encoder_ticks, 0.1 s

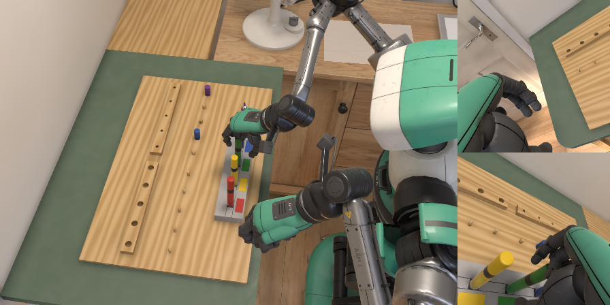R joints 143 31 -111 125 -103 86 -69, 477 -61 126, 8 -3 -100, 94 -33 9, 30, tips 15 15 124, 15 78 126, 6 43 73, -10 41 65, -22 40 58. L joints 138 77 -71 132 97 -106 62, 380 248 280, 0 -1 -100, -99 -15 0, 42, tips 15 -18 124, 23 -75 125, 6 -75 125, -10 -40 66, -21 -39 59. Torso joints 150. Base. Camera 387 698 1121, 9 -59 -80, -99 -15 0
3678,2399,782,3466,879,3021,1259,30,15,15,124,15,78,126,6,43,73,-10,41,65,-22,40,58,3612,2920,1238,3547,3153,844,2759,42,15,-18,124,23,-75,125,6,-75,125,-10,-40,66,-21,-39,59,150,0,0,2048

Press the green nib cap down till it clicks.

3662,2397,768,3471,861,3012,1272,30,15,16,124,15,78,126,6,43,74,-10,41,66,-22,40,59,3611,2917,1236,3543,3151,845,2758,42,15,-17,124,23,-75,125,6,-75,125,-10,-40,66,-21,-40,59,149,0,0,2048
